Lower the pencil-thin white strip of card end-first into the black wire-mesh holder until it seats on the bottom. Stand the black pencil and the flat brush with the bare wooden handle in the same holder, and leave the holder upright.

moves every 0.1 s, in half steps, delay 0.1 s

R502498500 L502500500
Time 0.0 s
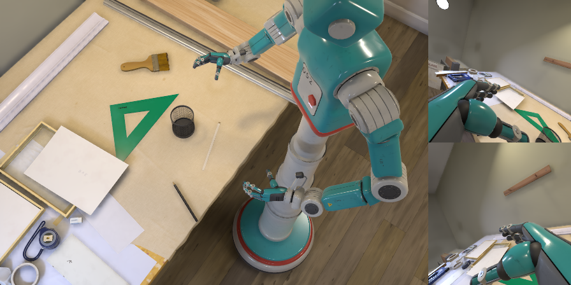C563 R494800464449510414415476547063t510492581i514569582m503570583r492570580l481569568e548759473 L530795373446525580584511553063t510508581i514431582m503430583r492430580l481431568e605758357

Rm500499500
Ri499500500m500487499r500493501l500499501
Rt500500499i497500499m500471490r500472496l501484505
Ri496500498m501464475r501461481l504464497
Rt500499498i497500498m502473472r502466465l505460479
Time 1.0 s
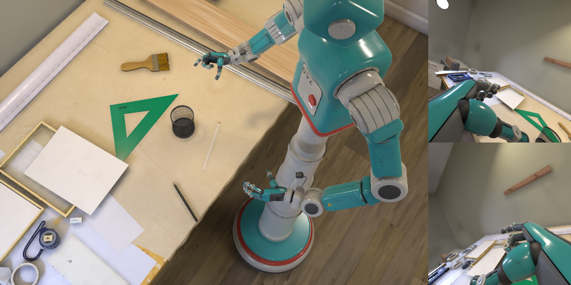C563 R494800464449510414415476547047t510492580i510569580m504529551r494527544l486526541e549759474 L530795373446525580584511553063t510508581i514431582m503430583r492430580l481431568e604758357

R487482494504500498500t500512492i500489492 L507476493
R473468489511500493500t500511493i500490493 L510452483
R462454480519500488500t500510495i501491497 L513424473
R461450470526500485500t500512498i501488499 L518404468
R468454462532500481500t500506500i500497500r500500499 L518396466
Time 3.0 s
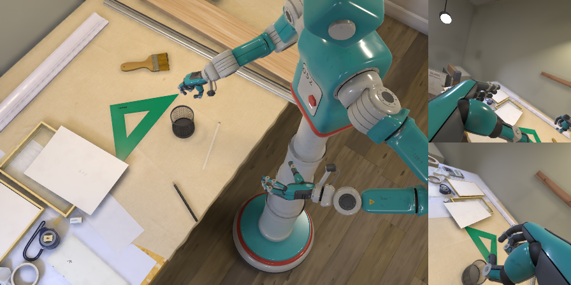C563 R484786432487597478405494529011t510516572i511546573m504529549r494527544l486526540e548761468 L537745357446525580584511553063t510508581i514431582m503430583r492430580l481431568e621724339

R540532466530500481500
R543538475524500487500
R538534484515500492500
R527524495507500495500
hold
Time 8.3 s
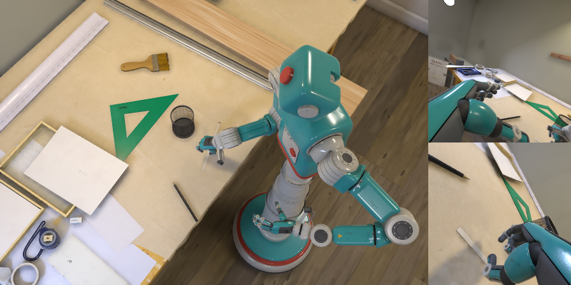C563 R494867425500600500404500528011t510516572i511546573m504529549r494527544l486526540e559837446 L537816357446525580584511553063t510508581i514431582m503430583r492430580l481431568e622796341

hold
R500508504 L500500504
R500516504e493500511
R500526504e488500521
R500532504500502498500e485500523
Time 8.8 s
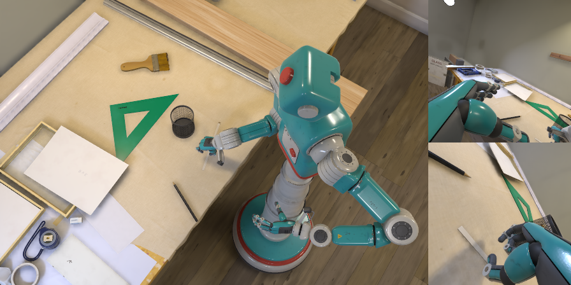C563 R494868425500600500404500528011t510516572i511546573m504529549r494527544l486526540e559837446 L537816357446524580584511553063t510508581i514431582m503430583r492430580l481431568e622796341

R500528504e488502519
R500518504e491502513
R502510502e495500508
hold
R502500502
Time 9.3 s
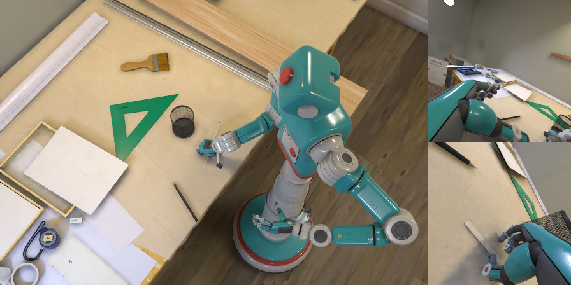C563 R494874426500600500404500529011t510516572i511546573m504529549r494527544l486526540e556837450 L537816357446524580584511553063t510508581i514431582m503430583r492430580l481431568e622796341

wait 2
R500502502
R500504502e495500508
R502504502e492500513
R502504502e492500513
R502506502e493498511
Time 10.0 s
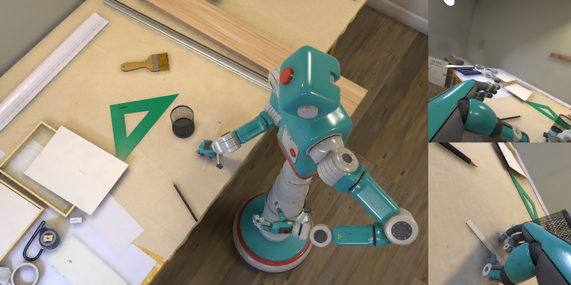C563 R494875426500600500404500529011t510516572i511546573m504529549r494527544l486526540e555837451 L537816357446525580584511553063t510508581i514431582m503430583r492430580l481431568e622796341

R502506504e491498511
R502506504e491498511
R500498502i500500501e502502496
hold
R502500502
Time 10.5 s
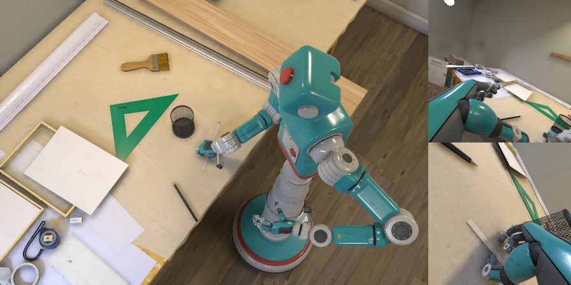C563 R494875426501600500404500529012t511516572i511546573m504529549r494527544l486526540e554837453 L537816357446525580584511553063t510508581i514431582m503430583r492430580l481431568e622796341

hold
hold
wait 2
R502502502e495498508
hold
hold
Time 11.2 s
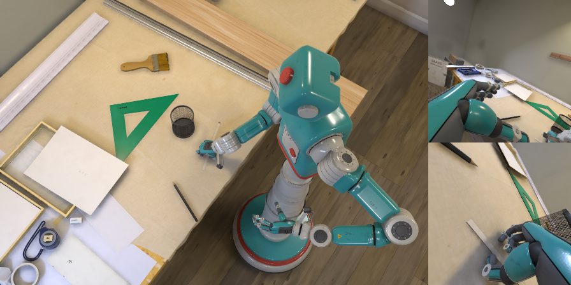C563 R494875426500600500404500529012t511516572i511546573m504529549r494527544l486526540e554837453 L537816357446525580584511553063t510508581i514431582m503430583r492430580l481431568e622796341

hold
Rt500505500i500495501
Rt501505500
hold
Ri501495500
R500502502t500501500i501495500
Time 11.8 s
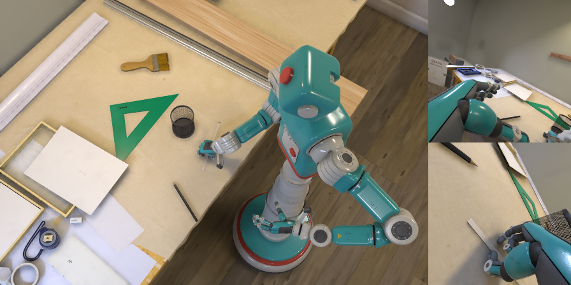C563 R494875426500600500404500529005t511520572i511542573m504529549r494527544l486526540e554837454 L537816357446525580584511553063t510508581i514431582m503430583r492430580l481431568e622796341

Rt500497500i500498500
Rt500502499i500497499m500500499r500500499l500500499
Rt501505498i501495498m500500498r500500498l500500498
hold
R502500502t500504499m500500498r500500498l501500498
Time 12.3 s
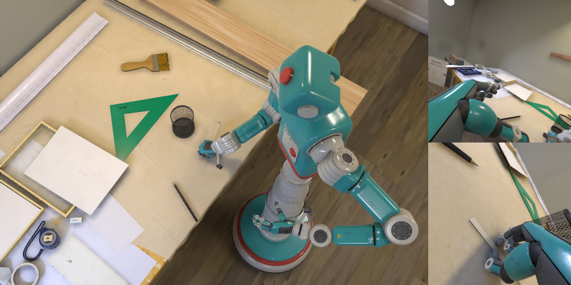C563 R494875426501600500404500529000t512522571i513536572m504528547r494527542l486526538e553837454 L537816357446525580584511553063t510508581i514431582m503430583r492430580l481431568e622796341

Rt500504499i500496499m500500498r500500498
Rm500500498l500500498
Rt500505498m500500498r500500498
R500498504i501496498m500500498
R500494504m500500498r500500498l500501499e495500508
R497480506498504504500e490498517
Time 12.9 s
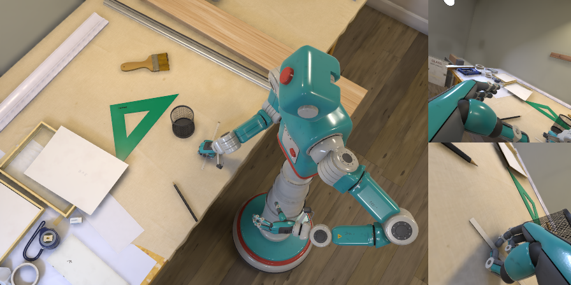C563 R494875426501600500404501529000t511523572i512536572m504529544r494527539l486526536e553837454 L537816357446525580584511553063t510508581i514431582m503430583r492430580l481431568e622796341

R493460511495510508500e492498517
R488444519493518511500e497498510
R483434524490524515500e493498509
R481432528488530519500e491498507
R479438530488532519500e487498507
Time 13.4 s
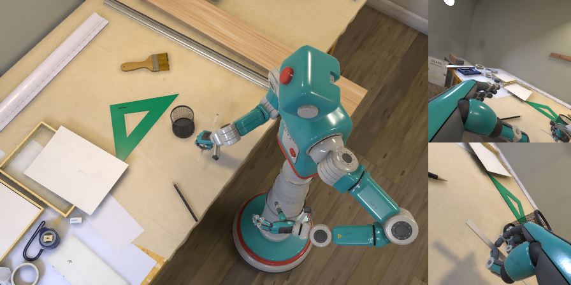C563 R490862430491599495410494543000t511523572i513536572m504529543r494527538l486527535e552836457 L537816357446524580584511553063t510508581i514431582m503430583r492430580l481431568e622796341

R479444530488532519500e488498501
R479446530488530519500
R479450530488530521500
R477452530488532521500
R479454528488532519500
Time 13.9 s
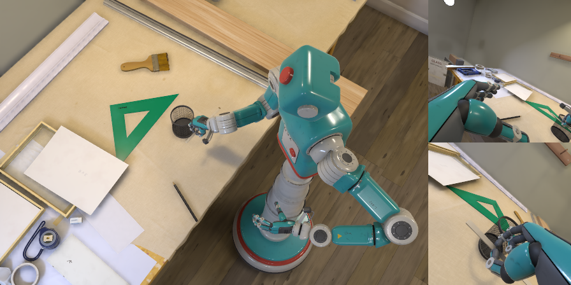C563 R484848437471595489428486568000t511523572i513536572m504529543r494527538l486527535e549836457 L537816357446525580584511553063t510508581i514431582m503430583r492430580l481431568e622796341

R479454528488532519500e476500495
R479456530488530519500e469496505
R477456530488530521500e470496501
R479458528488532521500e473496491
R479460528488532519500
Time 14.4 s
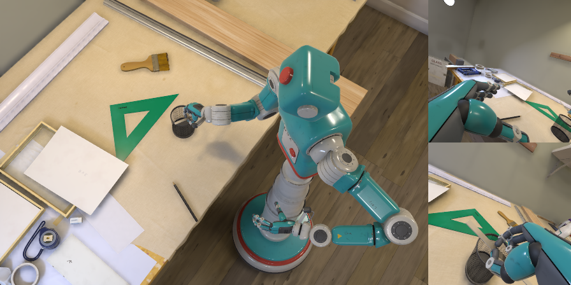C563 R477836444452587490453484587000t511523572i513536572m504529543r494527538l486527535e543836455 L537816357446525580584511553063t510508581i514431582m503430583r492430580l481431568e622796341

R479460528488530519500
R477462528488530521500t502505498i501495497m500501499r499501500
R479464528488532519500
R479464528488532519500
R477464528488532519500
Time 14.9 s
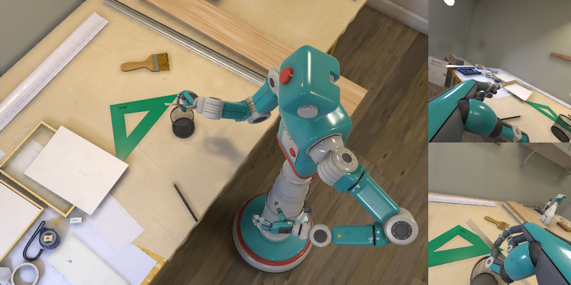C563 R471826451436576497482489598000t512523572i514536572m504529542r493528538l486527535e536835451 L537816357446525580584511553063t510508581i514431582m503430583r492430580l481431568e622796341

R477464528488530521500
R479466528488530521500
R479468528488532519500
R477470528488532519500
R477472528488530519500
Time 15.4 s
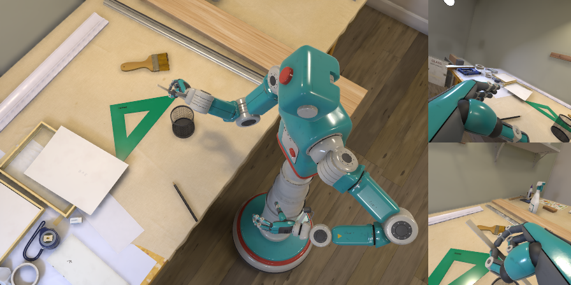C563 R464817458424564509512500599000t512523572i514536572m504530542r493528538l486527535e527831446 L537816357446525580584511553063t510508581i514431582m503430583r492430580l481431568e622796341

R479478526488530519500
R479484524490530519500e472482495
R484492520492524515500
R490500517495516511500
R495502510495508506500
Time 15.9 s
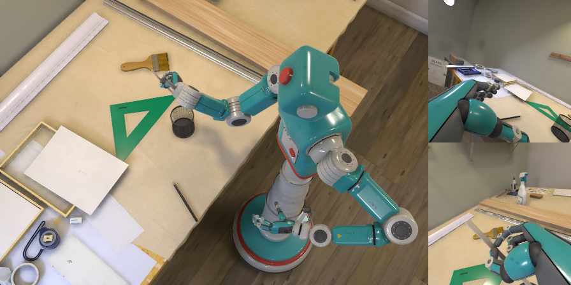C563 R458812464419553523535512593000t512523572i514536572m504530542r493528538l486527535e520827444 L537816357446525580584511553063t510508581i514431582m503430583r492430580l481431568e622796341

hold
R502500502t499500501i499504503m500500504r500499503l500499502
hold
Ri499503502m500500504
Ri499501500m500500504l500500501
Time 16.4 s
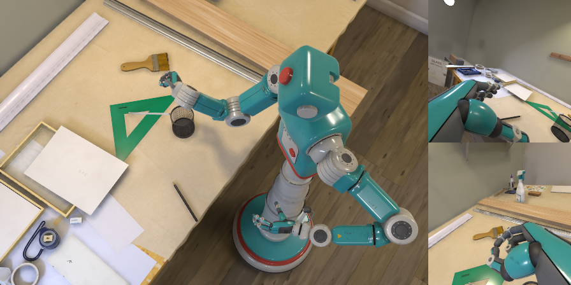C563 R458813464418552524536514592000t512525572i513536573m504529546r493527541l486526537e519826444 L537816357446525580584511553063t510508581i514431582m503430583r492430580l481431568e622796341

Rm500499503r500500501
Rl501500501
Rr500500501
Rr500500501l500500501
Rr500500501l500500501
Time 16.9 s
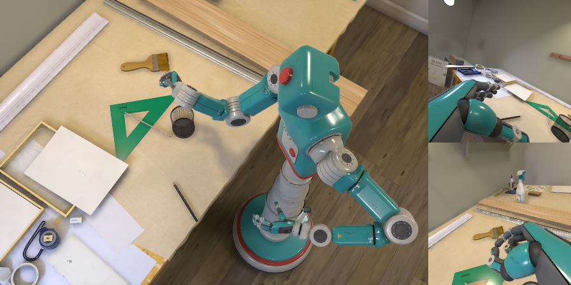C563 R458813464418552524536514592000t512525572i512537573m504528549r493527543l486526538e519826444 L537816357446525580584511553063t510508581i514431582m503430583r492430580l481431568e622796341

Rt499498502i499502502
Rt499490508i498512509
Rt499480511i497524510
Rt498473507i498526505r500500501
Rt500479503i500520500
Rt500486499
Rt500494499
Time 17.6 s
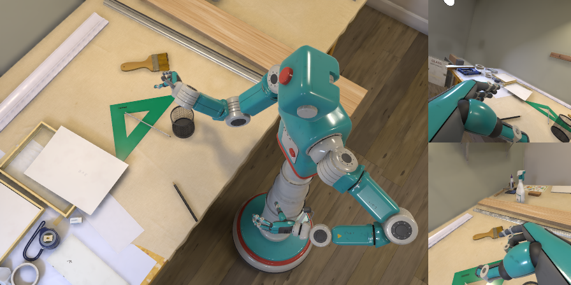C563 R458813464418552524536514592038t510499583i509565583m504528549r493527544l486526539e519826444 L537816357446525580584511553063t510508581i514431582m503430583r492430580l481431568e622796341

Rt499497499
L502498500
Rt500499500 L507490493e505506509
L512480479e510506515
L521464456e516504520
L529450439e514500518
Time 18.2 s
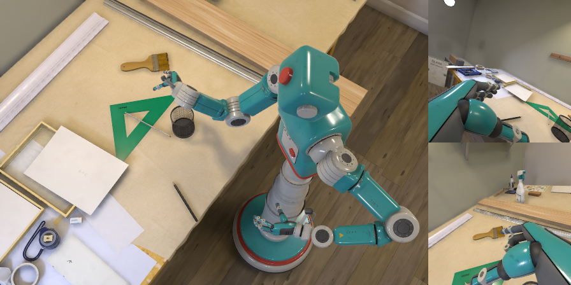C563 R458813464418552524536514592046t510492581i510569582m504528549r493527544l486526539e519826444 L538814355446525580584511553063t510508581i514431582m503430583r492430580l481431568e623797343

L531450439e509498511
L526460449
L513476469
L505490490
hold
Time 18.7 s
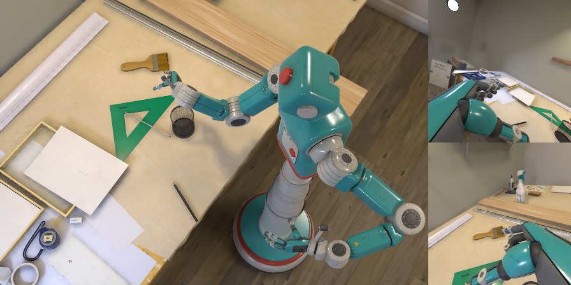C563 R458813464418552524536514592046t510493581i510569582m504528549r493527544l486526539e519826444 L544804341446525580584511553063t510508581i514431582m503430583r492430580l481431568e626796346

hold
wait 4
R500498502
R492494499504496504500
R479482492509490509500
R460470483516482516500
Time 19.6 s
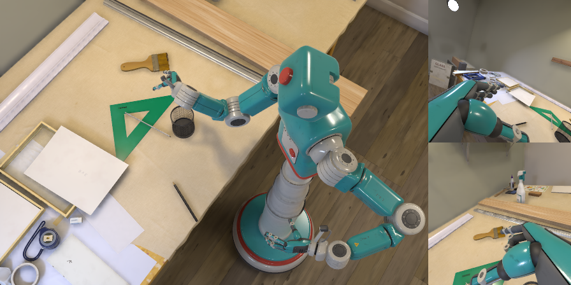C563 R457812464418551524535513593046t510493581i510569582m504528549r493527544l486526539e519826444 L544804341446525580584511553063t510508581i514431582m503430583r492430580l481431568e626796346

R443458472524474523500e481482510
R430446458529466529500e476476515
R423440447532458534500e472472517
R419438435536450534500e470468517
R420442423538444534500e468464521
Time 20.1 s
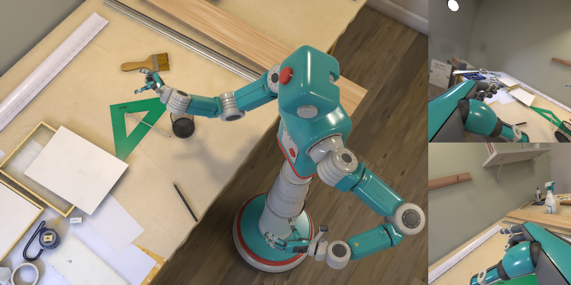C563 R441800454405528510509497600046t510493581i510569582m504528549r493527544l486526539e513821446 L544804341446525580584511553063t510508581i514431582m503430583r492430580l481431568e626796346

R425452417539438532500e467458525
R430466422539434526500e469454527
R439486435536434518500e473450529
R450504456535434508500e474448533 L502498504
R465516474548438499500e480450532
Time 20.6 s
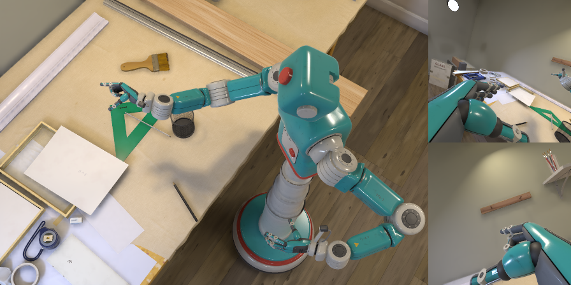C563 R421789432408508462462460584046t510493581i510569582m504528549r493527544l486526539e505810453 L544804341446525580584511553063t510508581i514431582m503430583r492430580l481431568e626796346

R480524480582444501500e485452527 L502498502
R498538480614448507500
R509556495630452506500
R518568520631454500500
R525576551621456493500
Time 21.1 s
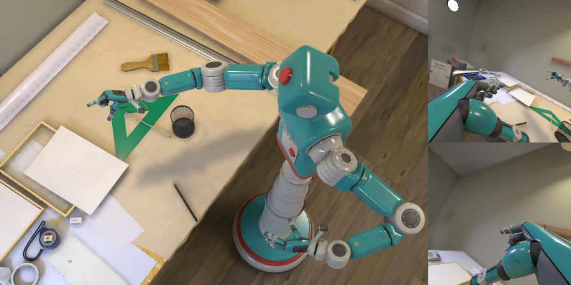C563 R417799426433550445437422505046t510493581i510569582m504528549r493527544l486526539e502798460 L544804341446525580584511553063t510508581i514431582m503430583r492430580l481431568e626796346

R532576576608460486500 L502498502500500502500
R537568589595466480500
R540556593579472477500
R542544589565476475500
R541530581551482475500
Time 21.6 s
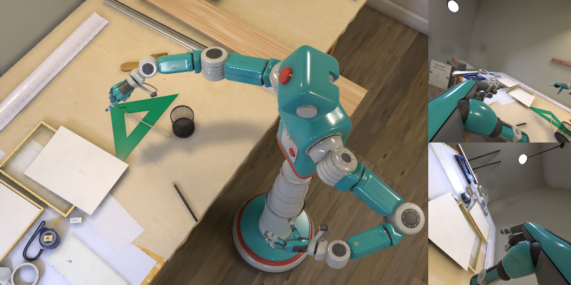C563 R424819447454589495443466425046t510493581i510569582m504528549r493527544l486526539e502790465 L544804341446524580584512553063t510508581i514431582m503430583r492430580l481431568e626796346

R535518564536488480500
R527512543524492487500
R516506522513496491500
hold
R504498498
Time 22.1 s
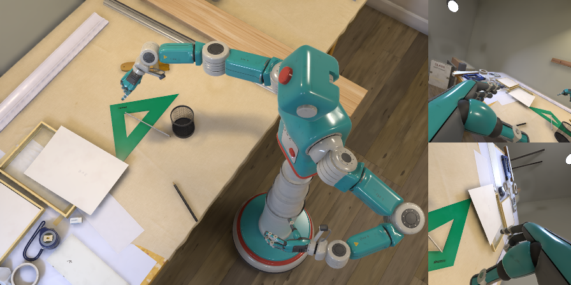C563 R432824463468593519449500414046t510493581i510569582m504528549r493527544l486526539e502788467 L544804341446524580584512553063t510508581i514431582m503430583r492430580l481431568e626796346

hold
L504500500
R504500500 L504502500
R504508498e500510500 L502510500e496510498
R504520498e500524504 L502522500e496522496
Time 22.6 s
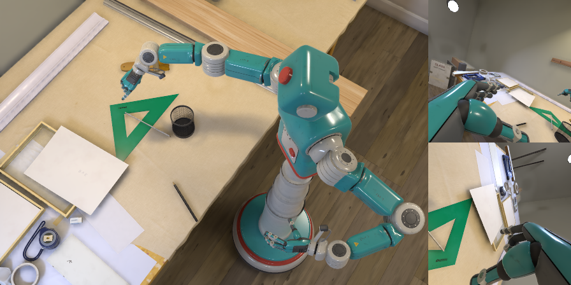C563 R431824463468593519449500414046t510493581i510569582m504528549r493527544l486526539e502788467 L544804341446524580584512553063t510508581i514431582m503430583r492430580l481431568e626796346

R504534500e500538504 L502534500e498534498
R504544500e500546502 L502542502e496542498
R504554500e500550500 L502552502e496546500
R504552500e498550500 L502552500500500498500e496546500
R504542500e500544502 L504544500e496540498
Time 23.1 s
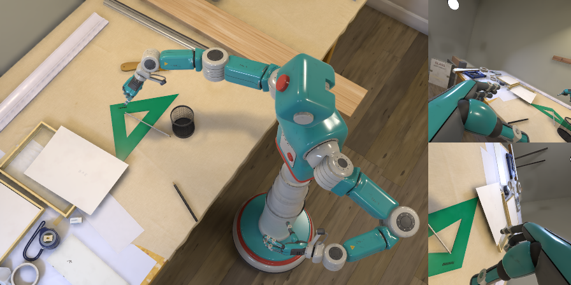C563 R432835462468593519449500414046t510493581i510569582m504528549r493527544l486526539e502798468 L544814341446524580584512553063t510508581i514431582m503430583r492430580l481431568e625806346

R504538500e500542504 L504538500e498538498
R504542498e500546504 L502542500e496542498
R504542498e500546504 L502542500e496544498
R504540500e500544504 L502540500e498542500
R504538500e500544502 L504540500e498540500
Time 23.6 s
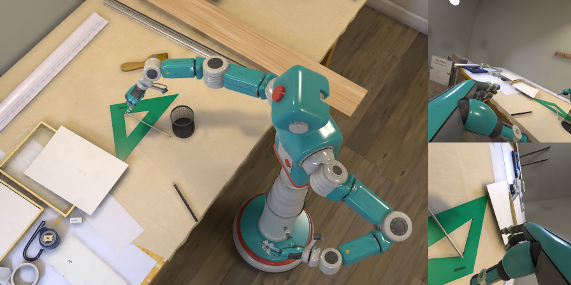C563 R432847462468593519449500414046t510493581i510569582m504528549r493527544l486526539e502810470 L544826341446525580584511553063t510508581i514431582m503430583r492430580l481431568e625817347

R504538498e498542502 L502538500e496538498
R504538500e498540502 L502538500e496538498
R504538500e498540502 L502538500e498538498
R504536500e500540504 L502536500e498536500
R504534498e500540504 L504536500e498536498
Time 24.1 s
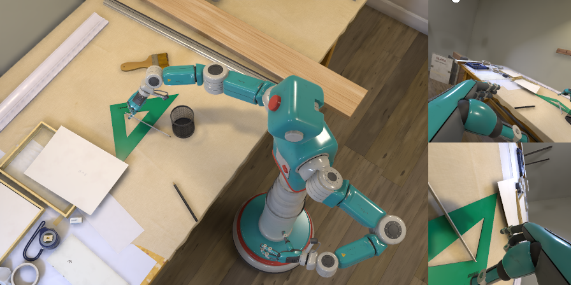C563 R432857462468593519449500414046t510493581i510569582m504528549r493527544l486526539e502821471 L544836341446525580584511553063t510508581i514431582m503430583r492430580l481431568e625827347

R504530500e500542504 L504534500e498536500
R504522500e500538504 L502524502e498534500
R504512500e498522502 L502512502
hold
hold
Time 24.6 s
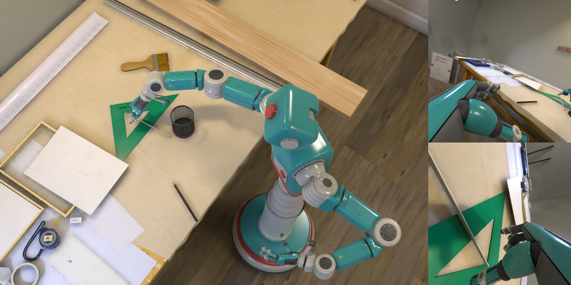C563 R432864462468593519449500414046t510493581i510569582m504528549r493527544l486526539e503830473 L544843341446525580584511553063t510508581i514431582m503430583r492430580l481431568e625836348

hold
hold
R502504498t500502501i500498501
R502508498t500514501i500488501
R502516496500498502500
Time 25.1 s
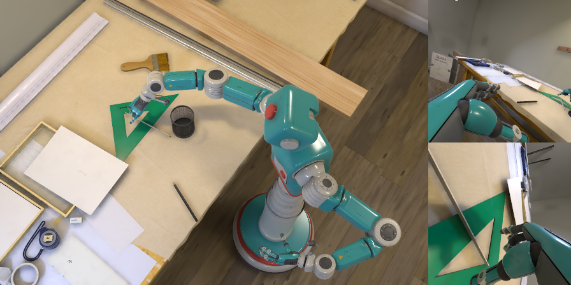C563 R432865462468593519449500414046t510493581i510569582m504528549r493527544l486526539e503830473 L544843341446525580584511553063t510508581i514431582m503430583r492430580l481431568e625836348

R502522496t500511500i500489500
R502524496t500507499i500491499
R502522498t500507500i500489500
R504518498t500507500i500489500
R504514500t500509500i500495500
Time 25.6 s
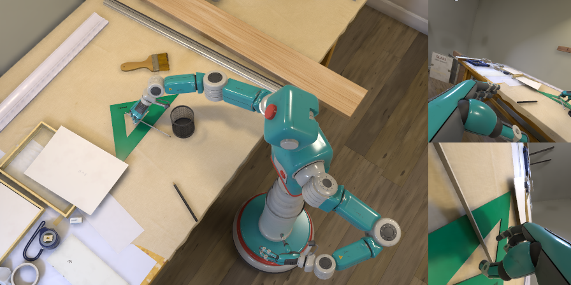C563 R431870462467593519450500413020t510510582i510550583m504528549r493527544l486526539e502832472 L544843341446525580584511553063t510508581i514431582m503430583r492430580l481431568e625836348

R502510500t500500499i500497499
R502508500t500507499i501491498m500500499r500500499
Rt500502500i500498500m500501500r501500500
Rt501508499i501495499m500500499r500500499
Rt501509498i501494498m500500498r500500498l501500498 L502498500
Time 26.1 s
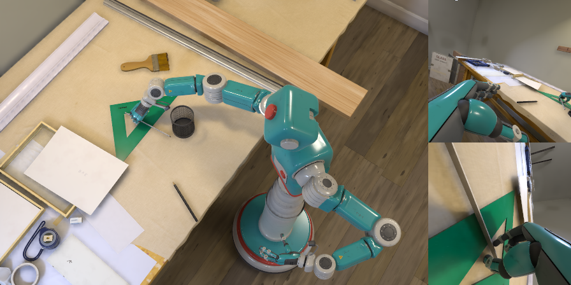C563 R431873462467593519450500413007t509517582i511540582m504529548r493527543l486526539e502833471 L544843341446525580584511553063t510508581i514431582m503430583r492430580l481431568e625836348

Rt500501500i499503501m500500501r500500501l500500501
Rt500497501r500500501l500500501
hold
R506498499i499504501
R506498497t500498500i500503500 L502500500
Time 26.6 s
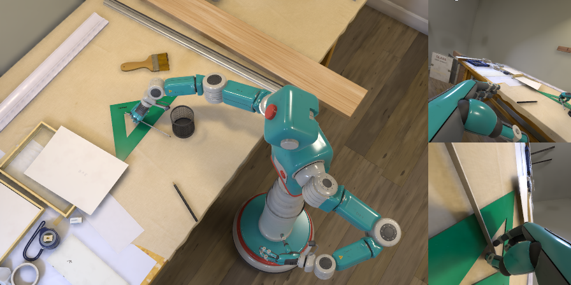C563 R431873462467593519450500413005t510520582i510542583m504529549r494527544l486526539e502833471 L544843341446525580584511553063t510508581i514431582m503430583r492430580l481431568e625836348

Rt500499500
Ri500502500
Ri499500500
Ri500499500
Rt500505500i500495500
Ri501495500
R504498502t500505500i500495500
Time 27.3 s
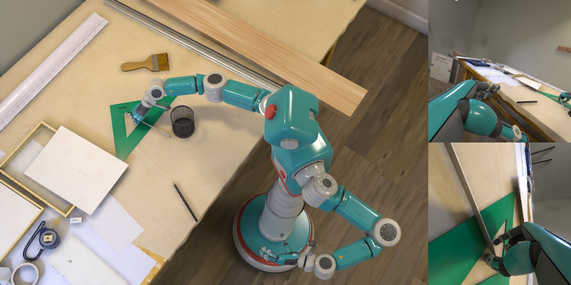C563 R432873461467593519450500413007t510519582i510543583m504529549r493527544l486526539e502833472 L544843341446525580584511553063t510508581i514431582m503430583r492430580l481431568e625836348

Rt500505500i501494500
Rt500505500i501495500
Rt500505500i501494499
Rt500505500
Rt501506498i501493498m500500499r500500499l500500499
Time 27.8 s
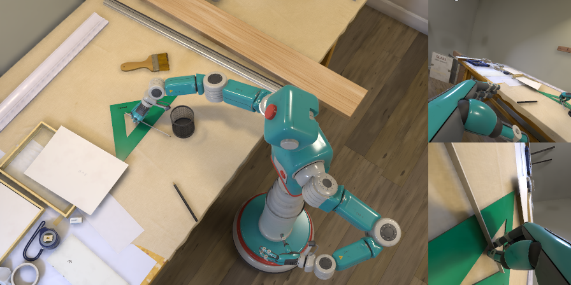C563 R432872462467593519450500413000t510526582i511536583m504529549r493527544l486526539e503833472 L544843341446525580584511553063t510508581i514431582m503430583r492430580l481431568e625836348

Rm500500498r500500498l500500498
Rt501506497i501492497
Rm500500498r500500498
Rm500500498l500501499
hold
